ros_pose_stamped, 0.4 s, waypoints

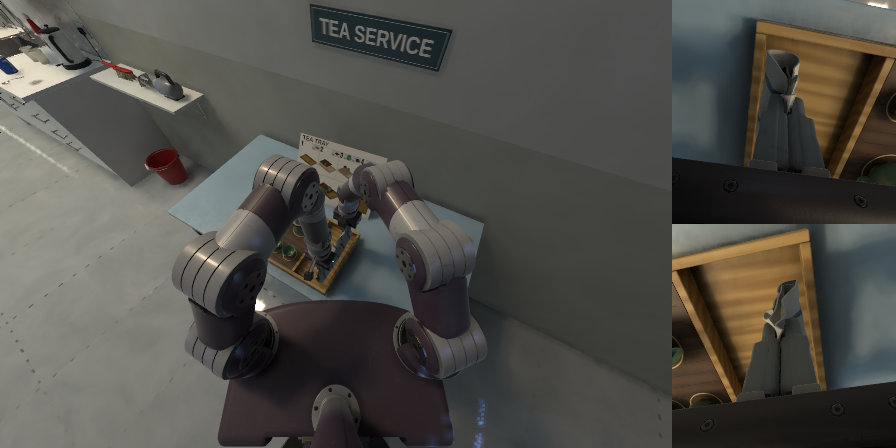R 486 -41 143, 1 0 -100, -51 -86 0, 6. L 325 52 142, -1 0 -100, 51 86 0, 4. Base. Head 0 57. Camera 16 2 913, 54 0 -84, 0 -100 0
right_pose: {position: {x: 0.4861, y: -0.0408, z: 0.1425}, orientation: {x: 0.965, y: -0.264, z: 0.003, w: 0.001}}
right_gripper: {position: 0.0056}
left_pose: {position: {x: 0.3247, y: 0.0524, z: 0.1415}, orientation: {x: -0.264, y: -0.964, z: 0.000, w: 0.004}}
left_gripper: {position: 0.0043}
base: {forward: 0.0000, left: 0.0000, turn_left: 0.000}
head: {pan: 0.001, tilt: 0.996}

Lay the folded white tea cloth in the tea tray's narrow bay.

right_pose: {position: {x: 0.4857, y: -0.0414, z: 0.1427}, orientation: {x: 0.963, y: -0.269, z: 0.004, w: 0.001}}
right_gripper: {position: 0.0019}
left_pose: {position: {x: 0.3237, y: 0.0514, z: 0.1419}, orientation: {x: -0.267, y: -0.964, z: -0.001, w: 0.004}}
left_gripper: {position: 0.0020}
base: {forward: 0.0029, left: 0.0009, turn_left: 0.014}
